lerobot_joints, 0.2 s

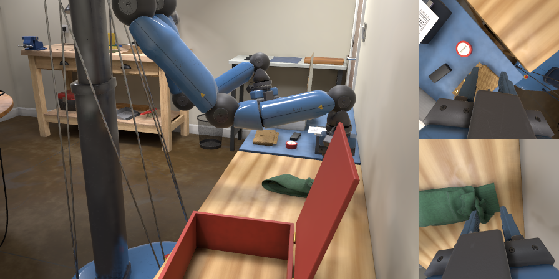R joints 3 34 71 0 -102 -74, 637 -248 68, 4 -1 -100, 94 -33 4, 44. L joints -3 7 117 12 -112 -60, 484 150 103, 18 -21 -96, -93 -36 -9, 43. Torso joints 666. Base. Camera 321 -1274 544, -4 94 -34, 100 4 0
{"right_j1.pos": 3.2, "right_j2.pos": 33.8, "right_j3.pos": 70.5, "right_j4.pos": -0.4, "right_j5.pos": -102.0, "right_j6.pos": -74.3, "right_grip.pos": 47, "left_j1.pos": -3.1, "left_j2.pos": 6.8, "left_j3.pos": 116.5, "left_j4.pos": 12.3, "left_j5.pos": -111.9, "left_j6.pos": -60.4, "left_grip.pos": 46, "t1.pos": 665.6, "forward.pos": 0.0, "left.pos": 0.0, "turn_left.pos": 0.0}

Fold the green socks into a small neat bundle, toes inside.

{"right_j1.pos": 4.1, "right_j2.pos": 35.0, "right_j3.pos": 67.4, "right_j4.pos": 0.0, "right_j5.pos": -102.1, "right_j6.pos": -75.6, "right_grip.pos": 40, "left_j1.pos": -3.1, "left_j2.pos": 6.8, "left_j3.pos": 116.5, "left_j4.pos": 12.2, "left_j5.pos": -111.9, "left_j6.pos": -60.4, "left_grip.pos": 46, "t1.pos": 665.6, "forward.pos": 0.1, "left.pos": 0.1, "turn_left.pos": 0.0}
